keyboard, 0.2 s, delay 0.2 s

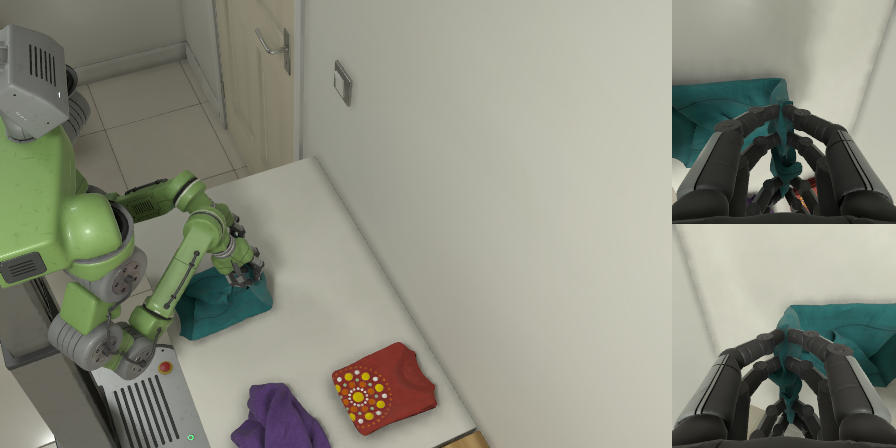R -139 1503 991, 33 93 16, -84 37 -40, 0, tips 18 -6 147, 18 10 146, -18 7 146, -18 -10 147. L -192 1503 1091, 34 93 16, 84 -37 40, 0, tips 19 5 147, 18 -11 147, -18 -9 146, -18 8 148. Base. Camera 1658, 4 79 61, 100 -5 0

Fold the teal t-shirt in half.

R> a16 f12 s9 x1 L> a17 f11 s8
